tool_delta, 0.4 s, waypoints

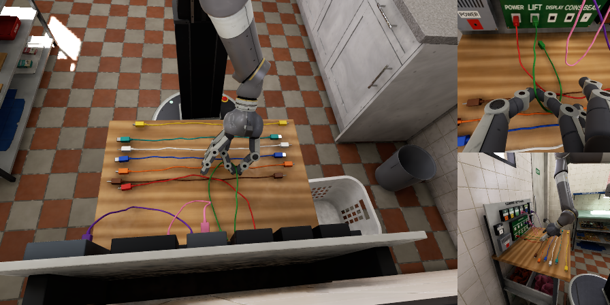R 102 699 327, -4 74 -67, -100 -1 5, 0, tips 0 -8 176, 30 95 176, 0 9 179, -30 95 176. Camera 1565, 10 88 47, 99 -11 0

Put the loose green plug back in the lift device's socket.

R464498475502495499500t500512495i500500500m500481491r500500500
